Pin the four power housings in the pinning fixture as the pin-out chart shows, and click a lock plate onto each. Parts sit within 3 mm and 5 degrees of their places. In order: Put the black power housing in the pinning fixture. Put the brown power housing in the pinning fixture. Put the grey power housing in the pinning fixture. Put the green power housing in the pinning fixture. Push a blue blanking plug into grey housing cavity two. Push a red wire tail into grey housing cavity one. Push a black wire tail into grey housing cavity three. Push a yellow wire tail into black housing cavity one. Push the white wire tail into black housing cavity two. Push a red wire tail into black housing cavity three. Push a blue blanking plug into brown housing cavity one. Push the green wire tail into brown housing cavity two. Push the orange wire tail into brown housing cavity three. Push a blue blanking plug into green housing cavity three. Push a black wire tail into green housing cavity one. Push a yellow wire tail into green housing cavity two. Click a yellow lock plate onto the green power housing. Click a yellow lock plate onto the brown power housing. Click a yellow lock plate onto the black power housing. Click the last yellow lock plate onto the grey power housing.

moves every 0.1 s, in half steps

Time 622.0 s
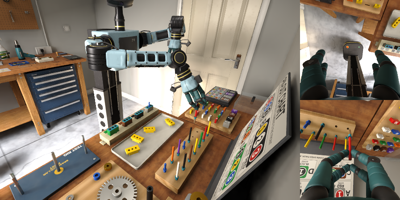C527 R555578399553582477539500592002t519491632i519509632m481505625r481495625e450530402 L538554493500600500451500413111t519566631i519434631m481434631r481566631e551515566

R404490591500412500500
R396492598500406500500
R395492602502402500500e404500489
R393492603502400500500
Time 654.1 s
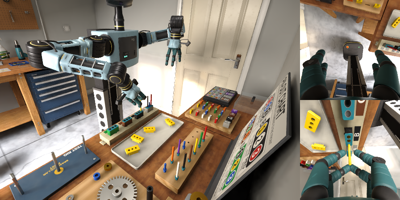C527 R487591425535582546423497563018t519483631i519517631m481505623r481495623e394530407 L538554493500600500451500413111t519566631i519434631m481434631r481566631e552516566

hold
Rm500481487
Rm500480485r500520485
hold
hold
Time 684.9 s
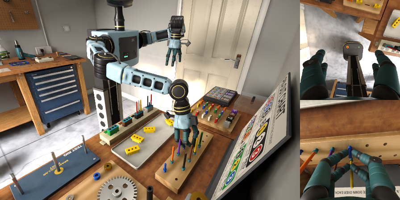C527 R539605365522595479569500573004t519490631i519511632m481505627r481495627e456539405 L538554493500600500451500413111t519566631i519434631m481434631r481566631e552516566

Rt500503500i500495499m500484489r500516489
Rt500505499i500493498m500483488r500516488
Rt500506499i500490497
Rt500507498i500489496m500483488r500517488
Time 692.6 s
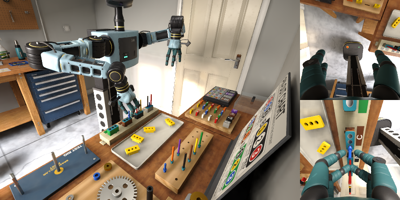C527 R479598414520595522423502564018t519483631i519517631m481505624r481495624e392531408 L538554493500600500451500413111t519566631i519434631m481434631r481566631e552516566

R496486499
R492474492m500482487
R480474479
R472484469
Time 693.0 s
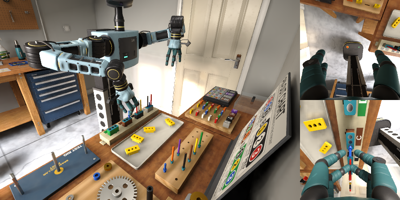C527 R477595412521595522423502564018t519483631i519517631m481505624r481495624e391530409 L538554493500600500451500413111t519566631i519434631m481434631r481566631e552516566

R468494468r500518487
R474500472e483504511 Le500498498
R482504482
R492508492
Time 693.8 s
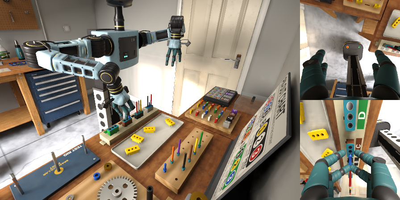C527 R473597408521595522423502564018t519483631i519517631m481505624r481495623e388531411 L538554493500600500451500413111t519566631i519434631m481434631r481566631e552516566

R499524504
R500526502
R500524502
R500520502
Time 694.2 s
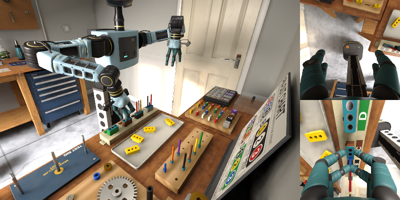C527 R473600408521595522423502564018t519483631i519517631m481505623r481495623e389531410 L538554493500600500451500413111t519566631i519434631m481434631r481566631e552516566

hold
R497514503
hold
hold
R511482496500506502500t500499500i500501500m500506506r500493506
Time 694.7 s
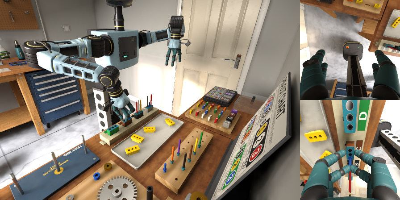C527 R473600408522595522423502564018t519483631i519517631m481505623r481495622e388531410 L538554493500600500451500413111t519566631i519434631m481434631r481566631e552516566

R531452489502518500500m500515509r500485509
R572438469505540497500
R609436451508562492500t500499500i500501500
R639450437509578488500
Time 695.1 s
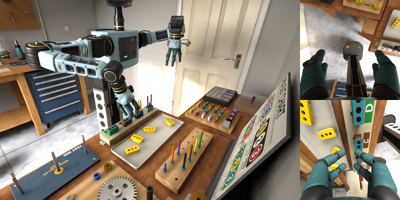C527 R482593403526594521434501575020t519482631i519518631m481518631r481482631e393531407 L538554493500600501451500413111t519566631i519434631m481434631r481566631e552516566

R655460430507586485500m500501500
R660466427506592483500
R662468426504594482500r500501500
R662468426502596480500m500499500e619500471
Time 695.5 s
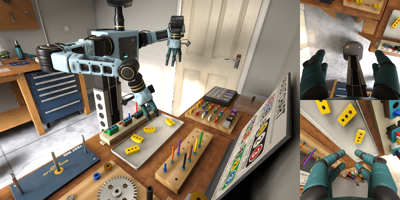C527 R506587391539591509476501597021t519481631i519518631m481519631r481481631e409532400 L538554493500600500451500413111t519566631i519434631m481434631r481566631e552516566

R662468426500596480500e630496480
R662466426498598479500e641492491
R663466424494598480500e653492501
R660470427492598480500e666492517
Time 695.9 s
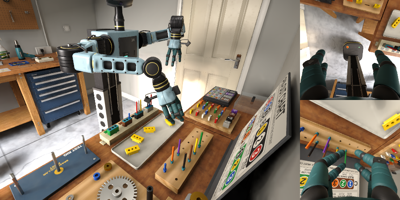C527 R532583378547588487527500596021t519481631i519518631m481518631r481482631e430531398 L538554493500600500451500413111t519566631i519434631m481434631r481566631e552516566

R653478432490592481500
R618504448491574486500
R579530466492550490500
R540534484493528492500
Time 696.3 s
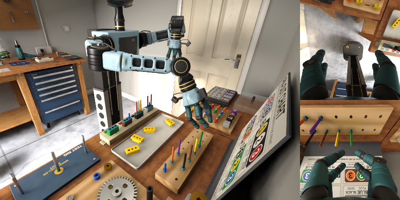C527 R552582368542584465564500577021t519481631i519519631m481518631r481482631e453531403 L539554493500600500451500413111t519566631i519434631m481434631r481566631e552516566

hold
R502510498
hold
hold
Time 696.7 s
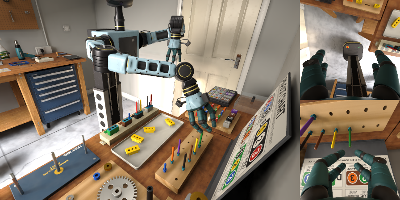C527 R554585367542582461569500573021t519481631i519519631m481518631r481482631e456533404 L538554493500600500451500413111t519566631i519434631m481434631r481566631e552516566

hold
R499514504
R499530504498500502500
R497544503
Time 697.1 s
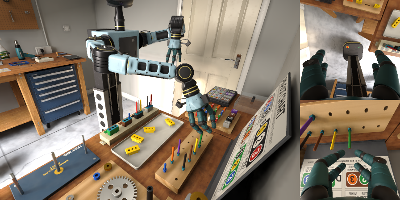C527 R555587367542582461569500573021t519481631i519519631m481518631r481482631e457533404 L538554493500600500451500413111t519566631i519434631m481434631r481566631e552516566

R499548504
R499536504
R497520503500500500500
hold
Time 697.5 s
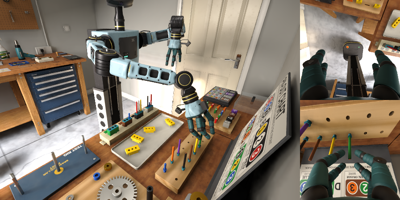C527 R555594367541582460569501573021t519481631i519519631m481518631r481482631e457536405 L538554493500600500451500413111t519566631i519434631m481434631r481566631e552516566

hold
hold
hold
R500498502t500511500i500490500m500483496r500517496
Rm500475489r500525489
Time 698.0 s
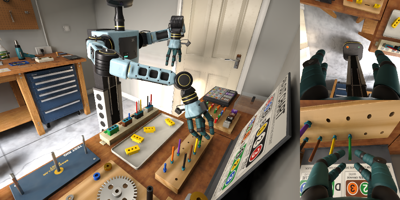C527 R555594367541582460569501573018t519483631i519517631m481516631r481484631e457536405 L538554493500600500451500413111t519566631i519434631m481434631r481566631e552516566

Ri500491500m500476488r500524488
Rm500483489r500517489
Rt500503499i500495499m500484489r500516489
Ri500492498m500484489r500516489
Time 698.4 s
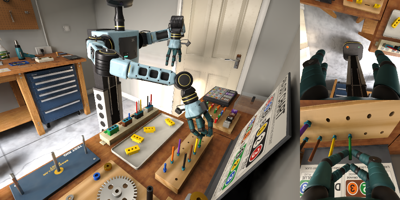C527 R555594367541582460569501573004t519491632i519511632m481505627r481495627e457536405 L538554493500600500451500413111t519566631i519434631m481434631r481566631e552516566

Rt500505498i500490497r500517489
Rt500506497i500488496m500483488r500517488
Rt500507496i500488494
Rt500508496i500487493
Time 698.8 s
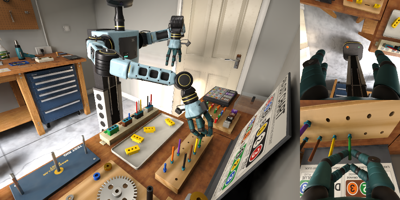C527 R555594367541582460569501573002t519491631i519509632m481505626r481495626e457536405 L538554493500600500451500413111t519566631i519434631m481434631r481566631e552516566

hold
hold
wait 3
R497498503
hold
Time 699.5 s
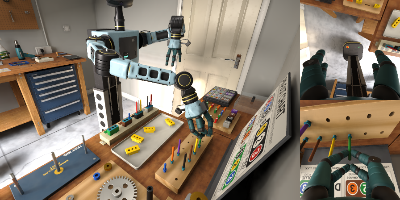C527 R555594367541582460569501573002t519491631i519509631m481505626r481495626e457536405 L538554493500600500451500413111t519566631i519434631m481434631r481566631e552516566

hold
hold
R498486502
R498474502
R497460503
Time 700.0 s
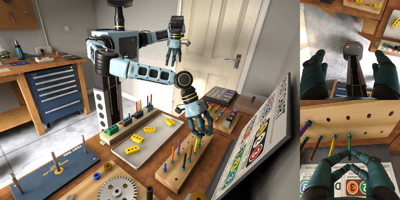C527 R555593367541582460569501573002t519491631i519509631m481505626r481495626e457536405 L538554493500600500451500413111t519566631i519434631m481434631r481566631e552516566

R497450503
R497440503
R497436503
R486438509500492500500
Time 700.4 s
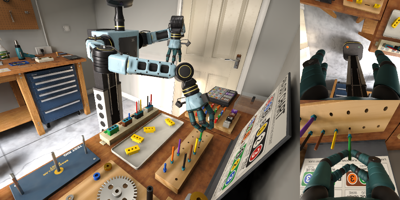C527 R554585368541582460569501573002t519491631i519509631m481505626r481495626e456533404 L538554493500600500451500413111t519566631i519434631m481434631r481566631e552516566

R470448516500480500500
R442462530500460500500
R413474540500442500500
R388486553500426500500
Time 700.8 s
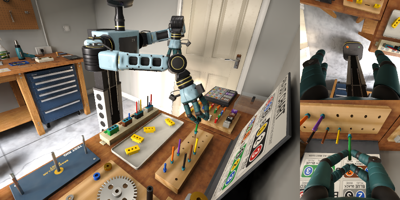C527 R548578371547582467556501583002t519491631i519509631m481505626r481495626e445531400 L538554493500600500451500413111t519566631i519434631m481434631r481566631e552516566

R372490560500414500500
R365492564502408500500
R362492568502406500500
R362494570502404500500
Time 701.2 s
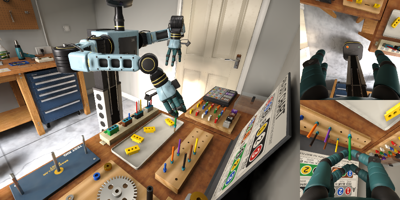C527 R528577381557582492513501599002t519491631i519509631m481505626r481495626e421531398 L538554493500600500451500413111t519566631i519434631m481434631r481566631e552516566

R362492570502404500500
R360494569502404500500
R358492567502404500500
R358492569502404500500
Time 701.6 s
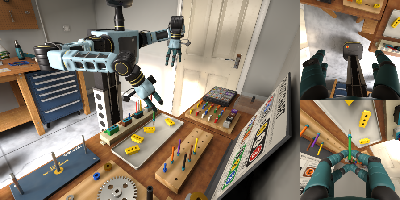C527 R506576391553582520464501593002t519491631i519509631m481505626r481495626e403531402 L538554493500600500451500413111t519566631i519434631m481434631r481566631e552516566

R357492571502406500500
R366496579502422500500e431500536 Le500502498
R377502581502442500500
R401514576502466500500
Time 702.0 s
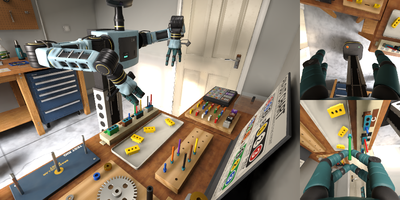C527 R485575403540582540428501569002t519491631i519509631m481505626r481495626e391530408 L538554493500600500451500413111t519566631i519434631m481434631r481566631e552516566

R428524564
R456522541
R478514524
hold
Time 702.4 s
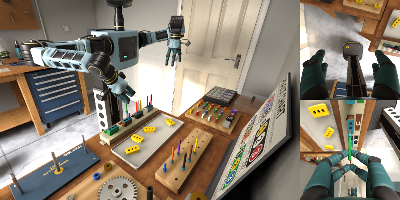C527 R476578411537582544423501564002t519491631i519509631m481505626r481495626e384530414 L538554493500600500451500413111t519566631i519434631m481434631r481566631e552516566

hold
hold
hold
hold
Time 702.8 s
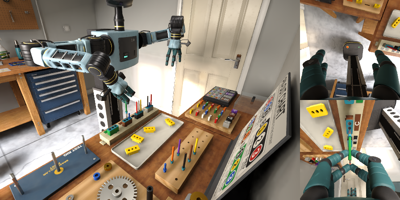C527 R476579411537582544423500564002t519491631i519509631m481505626r481495626e384530414 L538554493500600500451500413111t519566631i519434631m481434631r481566631e552516566

R500502502
R500508502
R500512502
R500514502
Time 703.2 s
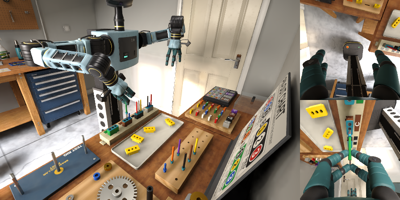C527 R476580411537582544423500564002t519491631i519509631m481505626r481495626e384530414 L538554493500600500451500413111t519566631i519434631m481434631r481566631e552516566

R499514504
R499514504
R499514504
R500514502
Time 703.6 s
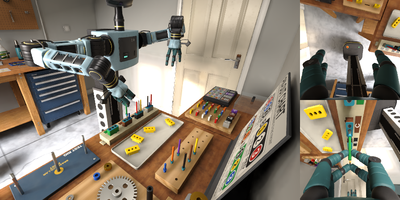C527 R476582411537582544423500564002t519491631i519509631m481505626r481495626e384530414 L538554493500600500451500413111t519566631i519434631m481434631r481566631e552516566

R500514502
R500514502
R500516502
R500516502
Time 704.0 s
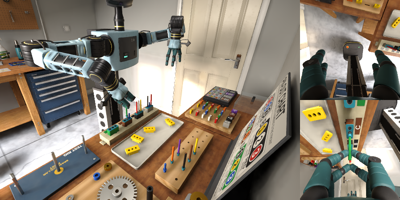C527 R476585411537582544423500564002t519491631i519509631m481505626r481495626e384530413 L538554493500600500451500413111t519566631i519434631m481434631r481566631e552516566

R497516503
R497514503
R499514504
R500510502
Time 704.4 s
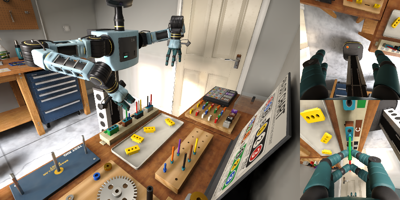C527 R476588411537582544423500564002t519491631i519509631m481505626r481495626e385530413 L538554493500600500451500413111t519566631i519434631m481434631r481566631e552516566

hold
R500502502500500502500
hold
hold
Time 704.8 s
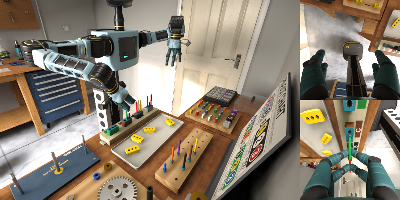C527 R476588411536582544423500564002t519491631i519509631m481505626r481495626e385530413 L538554493500600500451500413111t519566631i519434631m481434631r481566631e552516566

hold
Rt500492500i500508500m500483487r500517487
Rt500486499i500514499
Rt500481498i500512498
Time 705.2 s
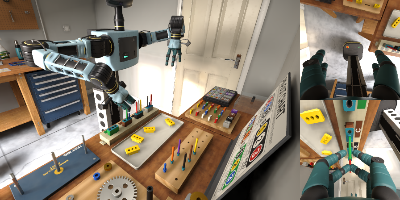C527 R476588411536582544423500564018t519482630i519516631m481505625r481495625e385530413 L538554493500600500451500413111t519566631i519434631m481434631r481566631e552516566

Rt500492500i500509500m500482487r500518487
Rt500502501i500500501m500482487r500518487
Rt500508501i500497501
Rm500482487
